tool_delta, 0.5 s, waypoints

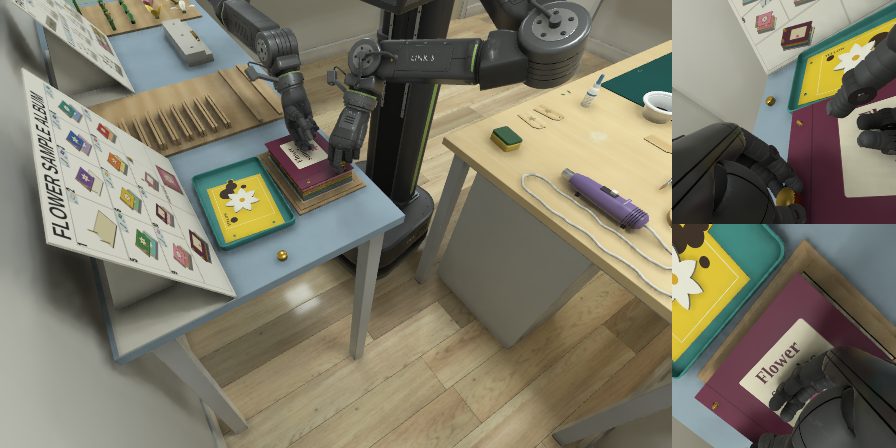R -55 482 629, 49 22 -85, -11 98 19, 18, tips 13 24 104, 20 55 105, 6 54 105, -8 34 56, -18 33 50. L 14 508 590, 0 100 1, 43 0 91, 9, tips 12 -29 104, 20 -48 105, 5 -53 104, -9 -36 47, -18 -35 42. Base. Camera 1368, 1 77 64, 100 -1 0

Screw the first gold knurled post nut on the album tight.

R501504501501500500504t500500500m500509501l500500500 L499498500500499536491t502488496i499507497m500503499r500501500l500500500 B500500500
